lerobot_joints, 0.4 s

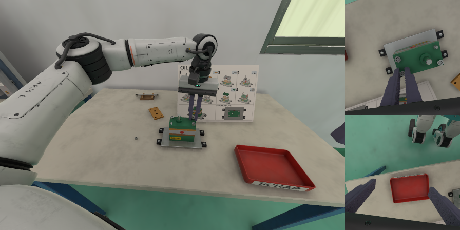R joints 145 47 -116 96 -52 103 -135, 400 -259 273, 0 1 -100, 0 100 1, 128. L joints 108 21 -99 74 -73 92 -117, 531 106 120, 0 0 -100, -18 98 0, 12. Torso joints 298. Base. Head 24 38. Camera 148 35 429, 72 32 -62, 40 -92 0
{"right_j1.pos": 145.4, "right_j2.pos": 46.8, "right_j3.pos": -116.3, "right_j4.pos": 96.3, "right_j5.pos": -52.1, "right_j6.pos": 102.7, "right_j7.pos": -134.9, "right_grip.pos": 100, "left_j1.pos": 107.7, "left_j2.pos": 20.8, "left_j3.pos": -98.7, "left_j4.pos": 74.1, "left_j5.pos": -73.4, "left_j6.pos": 92.2, "left_j7.pos": -117.2, "left_grip.pos": 9, "t1.pos": 297.9, "forward.pos": 0.0, "left.pos": 0.0, "turn_left.pos": 0.0, "pan.pos": 23.7, "tilt.pos": 38.3}

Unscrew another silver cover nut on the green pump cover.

{"right_j1.pos": 145.4, "right_j2.pos": 46.7, "right_j3.pos": -116.3, "right_j4.pos": 96.2, "right_j5.pos": -52.1, "right_j6.pos": 102.7, "right_j7.pos": -134.9, "right_grip.pos": 100, "left_j1.pos": 110.9, "left_j2.pos": 20.4, "left_j3.pos": -103.8, "left_j4.pos": 74.3, "left_j5.pos": -69.6, "left_j6.pos": 89.3, "left_j7.pos": -65.9, "left_grip.pos": 0, "t1.pos": 297.8, "forward.pos": 0.0, "left.pos": 0.0, "turn_left.pos": 0.0, "pan.pos": 23.6, "tilt.pos": 38.2}
